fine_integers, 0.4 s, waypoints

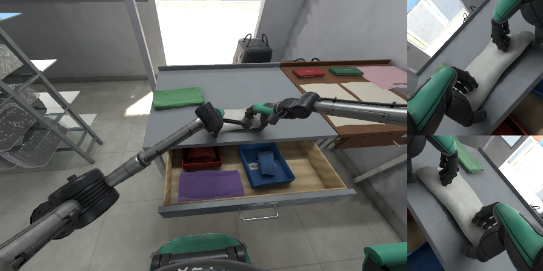R 555 -260 822, 10 6 -99, 88 46 11, 50, tips 15 14 124, 21 79 125, 4 79 125, -13 79 122, -28 82 109. L 538 -103 824, 12 -5 -99, -95 29 -12, 50, tips 15 -14 124, 21 -79 126, 4 -79 126, -12 -79 122, -27 -81 109. Base. Head -5 42. Camera 147 -7 1266, 63 -6 -77, -9 -100 1
55455,-25998,82223,16013,26352,1507,5010,1474,1414,12422,2130,7937,12532,418,7911,12511,-1277,7938,12178,-2779,8180,10920,53755,-10281,82406,-18289,24695,-1662,5006,1511,-1389,12407,2092,-7897,12561,399,-7894,12551,-1244,-7945,12170,-2741,-8139,10930,0,0,0,-871,7344

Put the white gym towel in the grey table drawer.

55484,-26024,81742,16007,26354,1506,5029,1479,1417,12423,2130,7954,12533,422,7974,12510,-1274,7955,12181,-2781,8185,10920,53768,-10299,81866,-18293,24691,-1657,4989,1516,-1391,12408,2089,-7903,12559,402,-7905,12551,-1241,-7961,12172,-2746,-8153,10929,1,11,-2,-880,7362
